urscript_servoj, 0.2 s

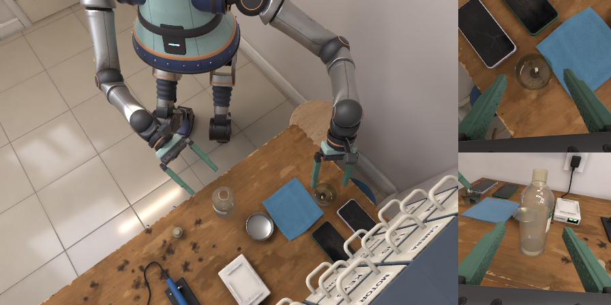R joints 41 -2 -42 83 -139 40 -13, 563 163 122, 53 80 -26, 83 -55 0, 80. L joints 30 66 -11 89 -120 81 15, 511 520 82, 48 10 -87, 20 -98 0, 80. Torso joints 227. Camera 790 259 864, -39 -4 -92, -14 99 1
servoj([0.7104, -0.0298, -0.7343, 1.4561, -2.4191, 0.7023, -0.2328]) # right
rq_move(0) # right
servoj([0.5156, 1.1468, -0.1943, 1.5597, -2.1000, 1.4059, 0.2677]) # left
rq_move(0) # left
set_torso([0.227])

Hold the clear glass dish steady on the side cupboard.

servoj([0.7270, -0.0503, -0.7425, 1.4054, -2.4117, 0.6767, -0.2506]) # right
servoj([0.5074, 1.1368, -0.2015, 1.5408, -2.1080, 1.3830, 0.2578]) # left
